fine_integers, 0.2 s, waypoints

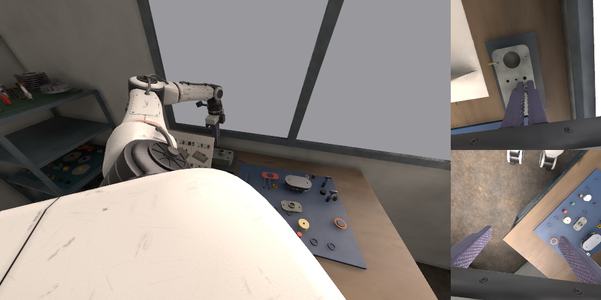R 440 5 423, 0 0 -100, 0 100 0, 128. L 282 719 123, 0 0 -100, 61 79 0, 7. Base. Head 70 38. Camera 99 81 585, 27 74 -61, 94 -34 0
44040,481,42344,4,31413,21,12800,28207,71888,12278,10207,29694,-48,683,0,0,0,12200,6623

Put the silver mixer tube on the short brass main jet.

44059,467,42331,4,31415,11,12800,28128,72025,11848,10212,29730,24,468,2,-4,-1,12186,6625
